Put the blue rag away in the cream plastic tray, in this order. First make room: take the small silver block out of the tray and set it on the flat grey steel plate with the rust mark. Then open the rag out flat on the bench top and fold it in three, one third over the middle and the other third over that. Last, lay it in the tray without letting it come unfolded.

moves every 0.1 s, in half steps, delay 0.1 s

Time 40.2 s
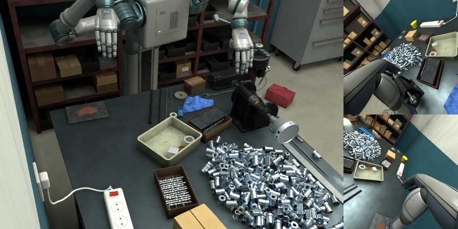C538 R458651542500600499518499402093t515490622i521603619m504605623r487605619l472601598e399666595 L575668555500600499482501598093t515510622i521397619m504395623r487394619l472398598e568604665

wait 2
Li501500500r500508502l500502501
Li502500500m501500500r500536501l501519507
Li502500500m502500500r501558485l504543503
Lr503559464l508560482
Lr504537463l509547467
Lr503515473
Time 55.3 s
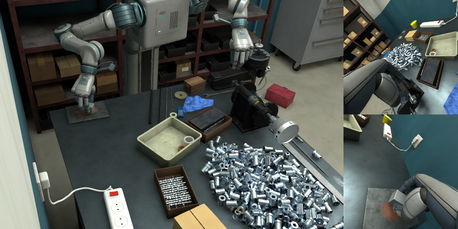C538 R431719539500600499475499403022t515529622i523565622m507567623r492529564l483531556e391690635 L575668555500600499482501598026t515473622i523432623m506432623r491469578l482468570e568604665

R496514504
hold
R500502500
hold
hold
Rt501514495i499494498m499492497r500500499
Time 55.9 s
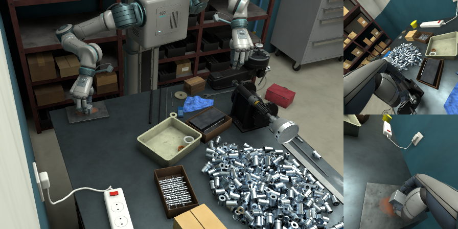C538 R430722540500600500475500403022t515529622i523565622m507567623r492529564l483531556e391692639 L575668555500600499482501598026t515473622i523432623m506432623r491469578l482468570e568604665

Rt501500500i500501500m501500500r501500500
Rt500498500i500502500m500502500r499500500
Rt500496500i500504500m500504500r499500500
Rt499491500i500509501m500509500r499500503l500500502
Rr500501507l500500505
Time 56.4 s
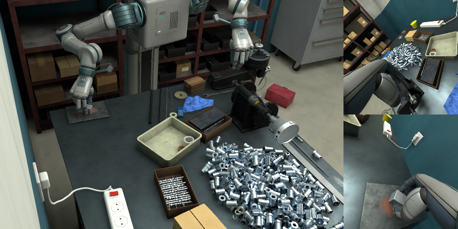C538 R430721540500600500475500403028t516526622i523568622m507569623r492529565l483531557e391692639 L575668555500600499482501598026t515473622i523432623m506432623r491469578l482468570e568604665

Rt499495500i500504500m500504500r500501505l500501510
Rt500499500i500501500l500501506
Rr499501503
Rr499501503l500500502
Rl500501503
Rr500501503
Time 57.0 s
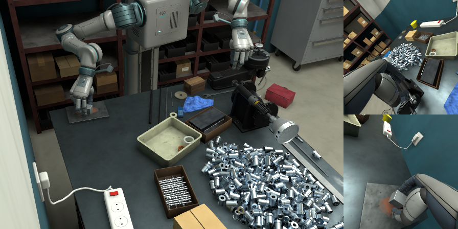C538 R430721540500600500475500403042t515519622i523576623m507576623r491531574l482531566e391692639 L575668555500600499482501598026t515473622i523432623m506432623r491469578l482468570e568604665

Rr500501503l500501502
Rl500501502
Rr500500502l500500504
R500498500l500500503 L500496500
R500488500e500486498 L500488500e500488500
R500474500e500472498 L500474500e500472500
R500460500e500460498 L500460500e500460500
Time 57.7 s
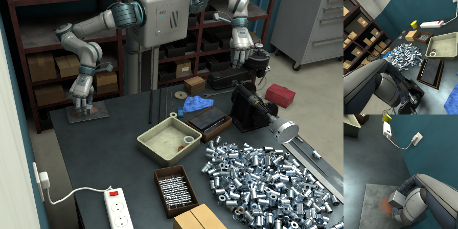C538 R430718540500600500475500403042t515519622i523576623m507576623r491531578l482532570e391689639 L575665555500600499482501598026t515473622i523432623m506432623r491469578l482468570e568601665

R500450502e500456498 L500450500e500456502
R500448500e500456496 L500448500e500456502
R500454500e500458498 L500454500e500458502
R500460500e500458498 L500460500e500460500
R500462500e500458500 L500462500e500460500
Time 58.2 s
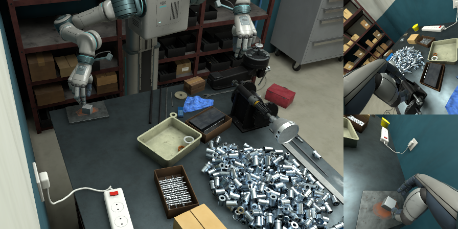C538 R430706540500600500475500403042t515519622i523576623m507576623r491531578l482532570e391677638 L575652555500600499482501598026t515473622i523432623m506432623r491469578l482468570e568589665

R500460500e500460498 L500460500e500460500
R500460500e500462498 L500460500e500460500
R500460500e500460498 L500460500e500460500
R500462500e500460500 L500462500e500460500
R500460500e500460500 L500460500e500460500
